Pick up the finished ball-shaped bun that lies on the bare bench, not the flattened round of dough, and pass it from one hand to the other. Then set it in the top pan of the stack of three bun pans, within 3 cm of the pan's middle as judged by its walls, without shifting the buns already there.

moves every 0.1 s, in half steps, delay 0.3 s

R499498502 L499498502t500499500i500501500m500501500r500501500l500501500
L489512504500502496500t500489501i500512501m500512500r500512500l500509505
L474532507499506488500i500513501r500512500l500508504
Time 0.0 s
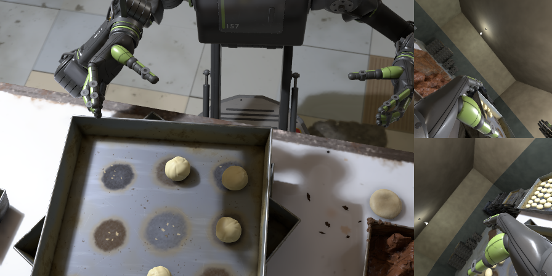C561 R453716397549495413413497451096t515488623i521606624m504606625r487607622l472604602e407781454 L573750415407488466464522591096t515512623i521394624m504394625r487393622l472396602e629818501

L462550508498510481500t500486501i500513501m500512500r500512500
L455558509498512477500t500497500i500501500m500499500r500506500l501505502
L451566509499512475500t500498500i500501500m500501500r500506500l500504502
L444574510500514473500t500498500i500499500m500501500
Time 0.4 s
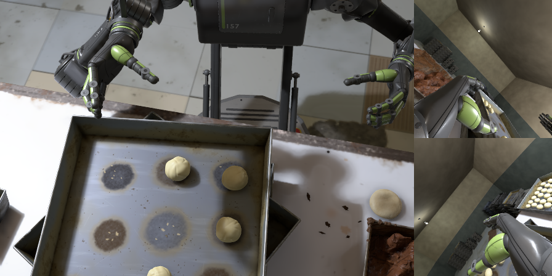C561 R453716397549495413413498451096t515488623i521606624m504606625r487607622l472604602e407781454 L568757416405496470470525592079t515500624i521408626m504406625r487405622l472405607e629819504

L439578510499516470500
L436578510499516470500t500498500
L434576511499514470500t500499500
L430572514499514470500t500499500
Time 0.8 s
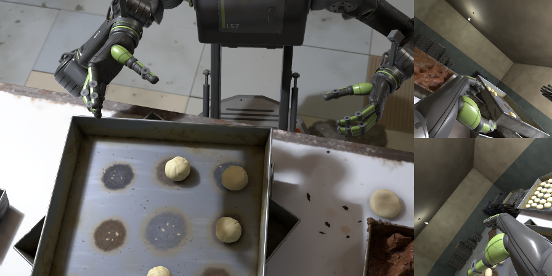C561 R453716397549495413413498451096t515488623i521606624m504606625r487607622l472604602e407781454 L556774418403515480485530594075t515497624i521408626m504407625r488411622l472410609e629819506

L427568517499516470500t500498500i500503500m500504500
L423564519499516470500
L423554519498514472500t500499500i500499500m500500499
L428544518498510477500t500498500i500499500m500499500
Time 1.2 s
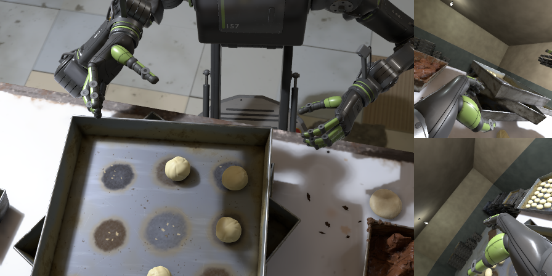C561 R452716397549495413413498451096t515488623i521606624m504606625r487607622l472604602e407781454 L541792421407536491503532595072t515496624i521409626m504408625r488411622l472410609e629819501

L437538518499510479500t499500500m500501500
R500498504 L442534518500510482500t500499500m500502500
L460524513500506487500
L483508507
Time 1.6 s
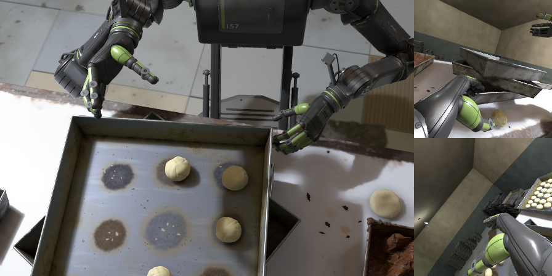C561 R452716397549495413413498451096t515488623i521606624m504606625r487607622l472604602e407781454 L525804425415553499518531594070t515494624i521409626m504410625r488411622l472410609e621825491

hold
Lt500501500i500503500
hold
hold
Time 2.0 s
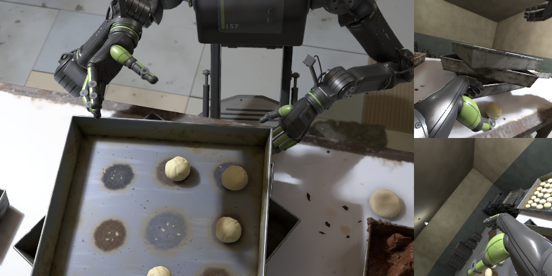C561 R452716397549495413413498451096t515488623i521606624m504606625r487607622l472604602e407781454 L520807426418558501522530593069t515494624i521409626m504411625r488411622l472410609e617828488

hold
L501498503
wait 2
L499500502
L486514502
L470530501498502499500
L462536499
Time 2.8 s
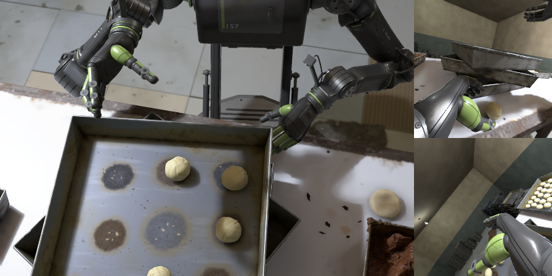C561 R452716397549495413413498451096t515488623i521606624m504606625r487607622l472604602e407781454 L520807426418557501522530593068t515495624i521412626m504411625r488411622l472410609e617828488

L460536500499500502500
L466530501e459526515
L472524502
L476520503
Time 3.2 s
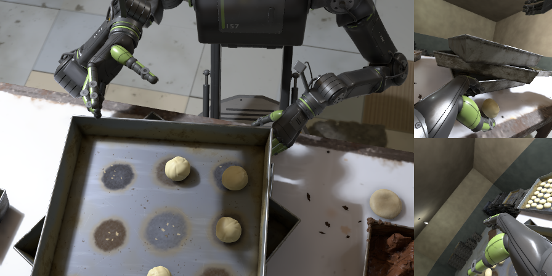C561 R452716397549495413413498451096t515488623i521606624m504606625r487607622l472604602e407781454 L512815426418557501523530593068t515495624i521412626m504411625r488411622l472410609e610833489

L479516503
L488510501
hold
Lt497501500i500499500
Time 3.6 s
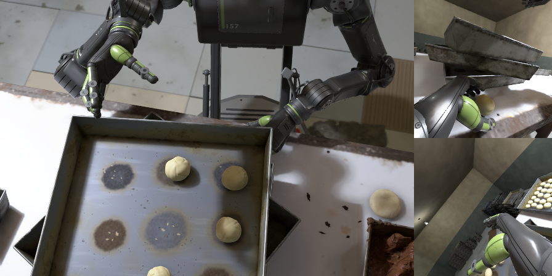C561 R452716397549495413413498451096t515488623i521606624m504606625r487607622l472604602e407781454 L507820426418557501522530593068t517494624i521412626m504411625r488411622l472410609e603836491

Lt496502500
Lt496495500i500504500m500506501r500506500l500505500
Lt497489500i500510500m500512501r500512500l500512500
Li500510500m500512500r500512500l500512500
Lt497490500i500511500m500511500r500510500l500505500
Lt499497500i500505500l499506500
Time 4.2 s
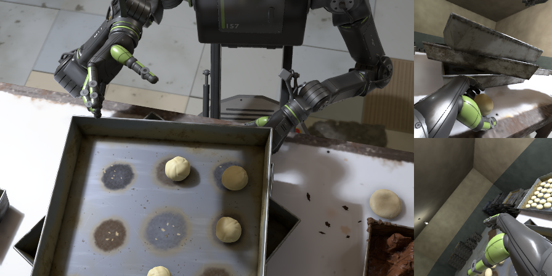C561 R452716397549495413413498451096t515488623i521606624m504606625r487607622l472604602e407781454 L506820426418557502522530593063t518492625i521414626m504414625r488414622l473413609e603837491

Lt499497500i500505500
Lt500496499
Lt500499499m500502499r500506500l499509500
Lt500499499i500503499m500503499r500507500
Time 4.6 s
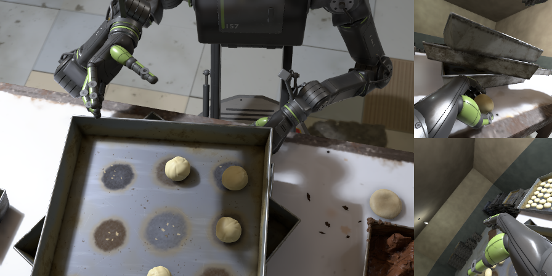C561 R452716397549495413413498451096t515488623i521606624m504606625r487607622l472604602e407781454 L506820426418557501522531592042t515483625i521425626m504426626r488427622l474422609e603837491

Lt500499500l499508500
R506498501t500505501i500495501m500494500r500494500l500496502 L503500504
R523496489506498501500t500512501i500488501m500488500r500488500l500491505 L512488504
R540494478515496501500i500486501m500488500r500488500l500492504 L521472504
R555494472520494501500t500513500i500488500m500488500r500488500l501494503 L530460502
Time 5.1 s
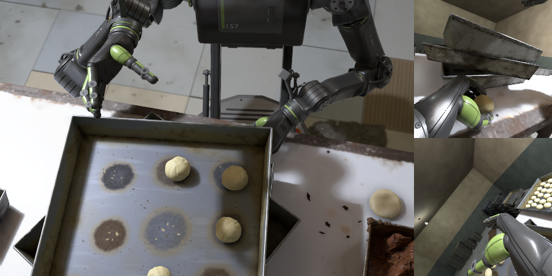C561 R452716397549495413413498451096t515488623i521605624m504606625r487607622l472604602e407781454 L506820426418557501522531592040t515483624i521428625m504427625r488431622l475428609e603837491

R559494467521494502500t500502500i500501500m500499500r500494500l501495502 L539458502
R566494462525492504500t500502500i500501500m500499500r500495500l500494502 L549454500500500500500
R571494457528492503500t500503500i500499500m500499500e558448460 L559452498
R576494456528492503500i500497500m500498500l500498501e562446462 L572454490
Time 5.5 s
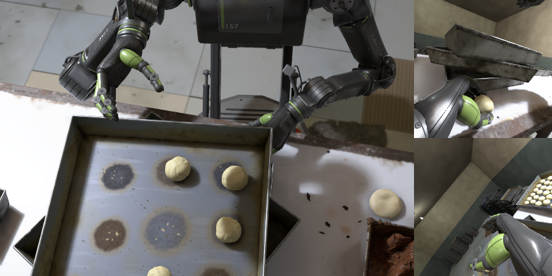C561 R461716391552505415415503448073t515503624i521590626m504591625r488591622l472595607e416774445 L511814426418557501522530593040t515483624i521428625m504428625r488433622l473431609e608834489

R577494454528492503500e568448467 L580454480498498499500e572442500
R579494455530492502500i500497500m500497500e573450472 L568448463497494496500
R578498456530492502500t500501500i500501500m500499500e573446479 L549442448496488494500
R574502461530490502500i500498500m500497500e556440490 L526434439495484493500
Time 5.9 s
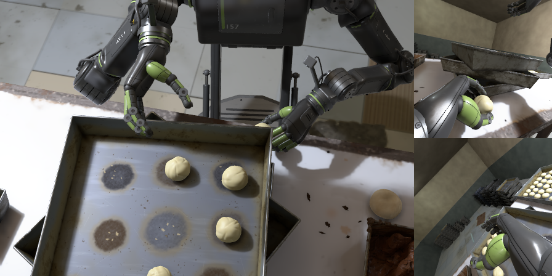C561 R477716381557523421418512445070t515505624i521590626m504591625r488588622l472590609e430763437 L525804424418558501522530593040t515483624i521428625m504428625r488433622l473431609e622823487

R569510465530490502500t500502500i500501500m500500499e546436498 L509428437493482492500
R565510474529492501500t500499500i500498500m500498500e541438503 L498422436491480491500
R564520481530492502500t500499500m500499500e542444506 L494426436494480490500
R561528490530490502500t500499500e537452507 L491426437494480490500
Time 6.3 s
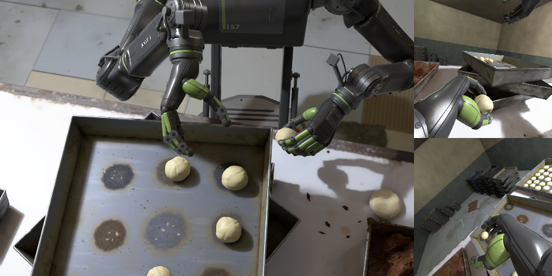C561 R495717372561542433421524444067t515506624i521589626m504589625r488588622l472590609e443750434 L535791411421561491514532593040t515483624i521428625m504428625r488433622l473431609e623817473

R557536502529490501500e533462506 L490424436492480489500
R547546517528492503500e520478505 L487424437491480491500
R538554531526492502500e507486504 L488426440491480491500
R530554533524494501500e501492503 L489434447493482492500
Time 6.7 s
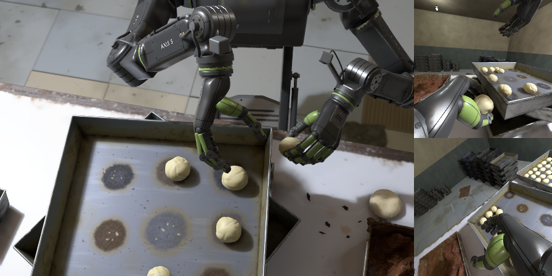C561 R509724368564557449424536445067t515506624i521587626m504588625r488588622l472590609e452740436 L534776396428566477503536593040t515483624i521428625m504428625r488433622l473431609e615808452

R525550531521494502500e498492504 L489440454495484493500
R523546530520494501500e498490504 L492446458495486493500
R520540526517494502500e497490505 L492454462494488495500
R512522517e498492504 L495472479
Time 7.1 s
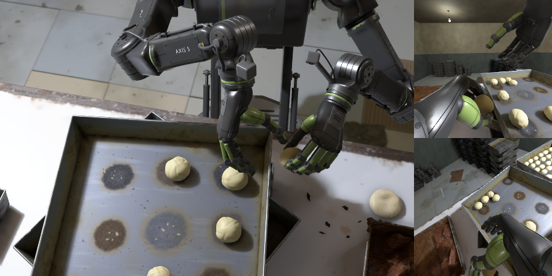C561 R518736374565566464426545450066t515506624i521587626m504587625r488588622l472590609e452737436 L532761383436568464493541591040t515482624i521428625m504428625r488433622l473431609e606796439

L497488496498496499500
hold
hold
R496498503501500498500
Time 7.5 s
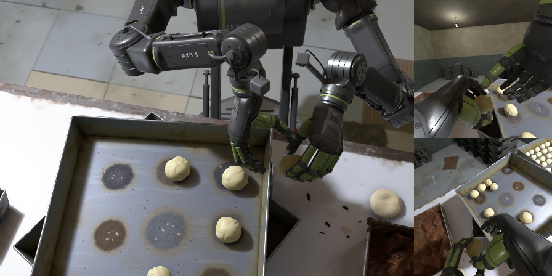C561 R522743378566570472427549452066t515506624i521587626m504587625r488588622l472590609e452735437 L531753376441569458488544589039t515482624i521428625m504428625r488433622l473431609e602791434

hold
R498498504500500500500 L496500503
hold
L496498503
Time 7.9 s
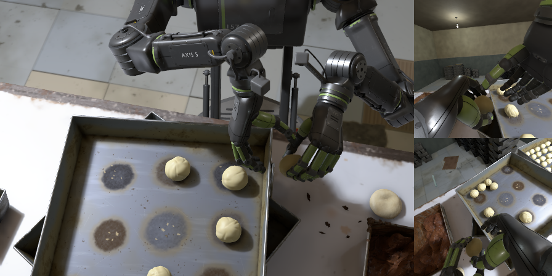C561 R522743378566570473428550452066t515506624i521587626m504587625r488588622l472590609e451736437 L531753376442569458487544589039t515482624i521428625m504428625r488433622l473431609e602791434

hold
hold
R513516502e504500500
R526534502e507502499
R530536497e515506496
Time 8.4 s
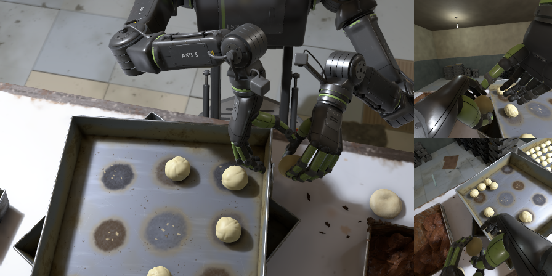C561 R522743378566570473428549452066t515506624i521587626m504587625r488588622l472590609e452735437 L531753376442569458487544589039t515482624i521428625m504428625r488433622l473431609e602791434

R528530494 L498496504
R523526494
R519520494
R508510497
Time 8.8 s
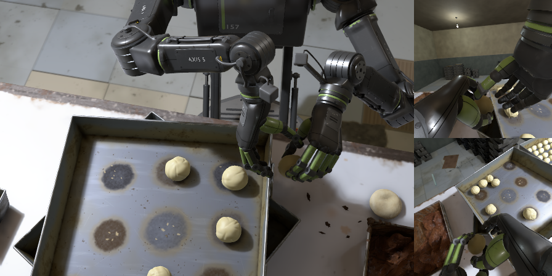C561 R527750377566570473428549452066t515506624i521587626m504587625r488588622l472590609e454737437 L531753376442569458487544589039t515482624i521428625m504428625r488433622l473431609e602791434

hold
hold
Rt500512500i500490500m500488500r500488500l500489500
R498498504i500489500
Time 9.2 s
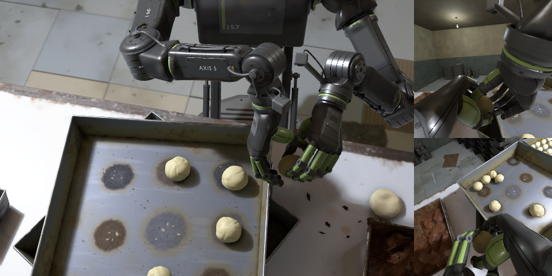C561 R531754376566570473428549452066t515506624i521587626m504587625r488588622l472590609e456738436 L531753376442569458487544589039t515482624i521428625m504428625r488433622l473431609e601791434

Rt500512500i500490500m500488500r500488500l500490499
Rt500508500i500495500m500495500
Rt500502500i500494500m500495500r500495500l500496500
Rt500503500
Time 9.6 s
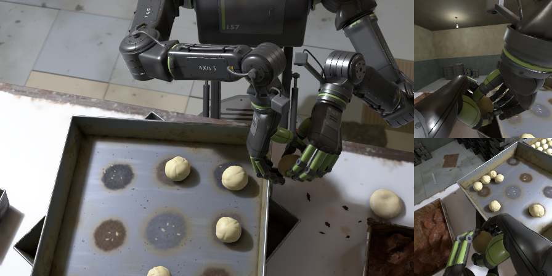C561 R531754376566570473428549452047t515516624i521578626m504578625r488578622l473579609e456738436 L531753376442569458487544589039t515482624i521428625m504428625r488433622l473431609e601791434

Rt500501500i500498500m500499500r500495500l500494500
Ri500498499m500499499r500495500l500494500
Rt500502499m500498499
hold
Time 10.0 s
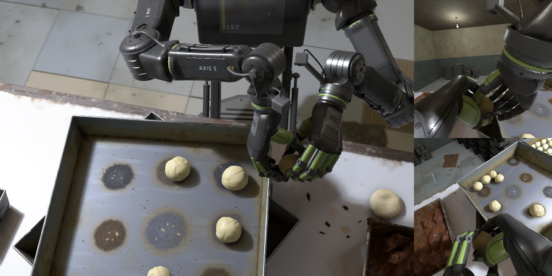C561 R531754376566570473428549452040t515519625i521573626m504574626r488571622l473574609e456738436 L531753376442569458487544589039t515482624i521428625m504428625r488433622l473431609e602791434

hold
Rt500502500
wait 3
R497494505
hold
R496496504
hold
